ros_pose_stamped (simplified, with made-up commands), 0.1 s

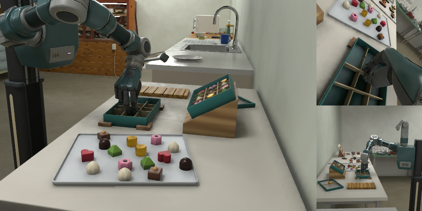R 470 -53 32, 1 0 -100, 19 -98 0, 0, tips 15 38 124, 24 52 126, 7 54 125, -10 41 62, -21 40 57. Base. Camera 992 -927 352, -42 86 -29, 90 44 3
pose: {position: {x: 0.4698, y: -0.0525, z: 0.0317}, orientation: {x: 0.995, y: 0.098, z: 0.003, w: 0.000}}
gripper: {position: 0.0001}
thumb: {thumb_x: 0.0151, thumb_y: 0.0380, thumb_z: 0.1244}
index: {index_x: 0.0240, index_y: 0.0523, index_z: 0.1258}
middle: {middle_x: 0.0067, middle_y: 0.0538, middle_z: 0.1253}
ring: {ring_x: -0.0099, ring_y: 0.0410, ring_z: 0.0625}
little: {little_x: -0.0210, little_y: 0.0402, little_z: 0.0566}
base: {forward: 0.0000, left: 0.0000, turn_left: 0.000}

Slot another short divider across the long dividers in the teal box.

pose: {position: {x: 0.4699, y: -0.0523, z: 0.0280}, orientation: {x: 0.995, y: 0.098, z: 0.003, w: 0.000}}
gripper: {position: 0.0000}
thumb: {thumb_x: 0.0171, thumb_y: 0.0440, thumb_z: 0.1224}
index: {index_x: 0.0229, index_y: 0.0488, index_z: 0.1248}
middle: {middle_x: 0.0061, middle_y: 0.0513, middle_z: 0.1243}
ring: {ring_x: -0.0099, ring_y: 0.0410, ring_z: 0.0610}
little: {little_x: -0.0210, little_y: 0.0402, little_z: 0.0551}
